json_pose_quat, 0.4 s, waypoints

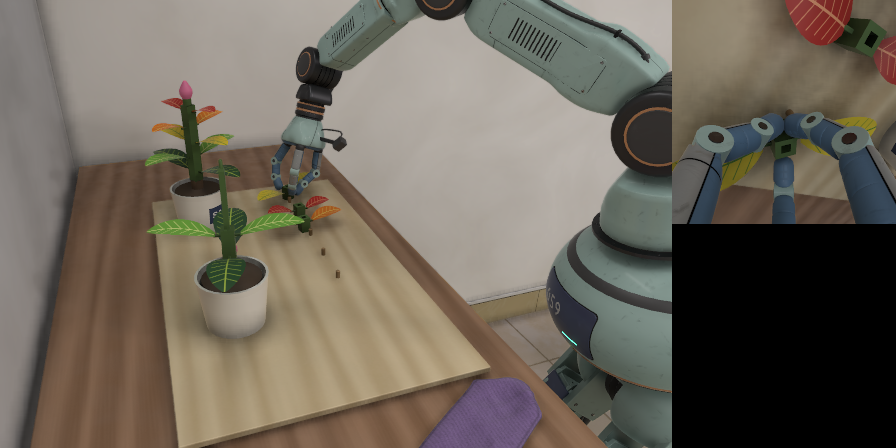R 480 -400 39, 25 24 -94, 90 29 31, 20, tips 0 -9 147, 7 4 147, -33 18 147. Base. Camera 496 677 499, -9 -89 -45, -100 10 0
{"arm": {"position": [0.480, -0.400, 0.039], "rotation": [0.033, 0.570, 0.803, 0.172], "gripper": 0.020, "thumb": [0.000, -0.009, 0.147], "index": [0.007, 0.004, 0.147], "middle": [-0.033, 0.018, 0.147]}, "base": [0.000, 0.000, 0.000]}

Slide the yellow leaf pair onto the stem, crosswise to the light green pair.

{"arm": {"position": [0.481, -0.400, 0.039], "gripper": 0.016, "thumb": [0.000, -0.008, 0.147], "middle": [-0.025, 0.014, 0.148]}}
